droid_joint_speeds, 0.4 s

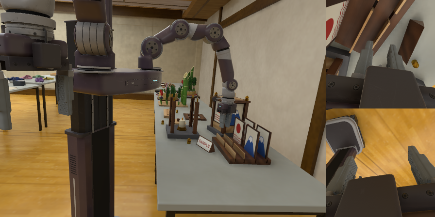R joints 60 26 3 117 0 34 -60, 239 -499 349, 0 0 -100, 0 -100 0, 94. L joints 30 55 23 82 1 20 -70, 420 398 133, 0 0 -100, -63 -78 0, 28. Torso joints 870. Base. Camera 570 -701 443, -42 88 -22, 89 44 5

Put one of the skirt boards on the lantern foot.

[0.00, 0.00, 0.00, 0.00, 0.00, 0.00, 0.00, 0.00, 0.36, 0.35, -0.06, -0.33, 0.02, 0.03, -1.19, 0.72, 0.000, 0.000, 0.000, 0.000]
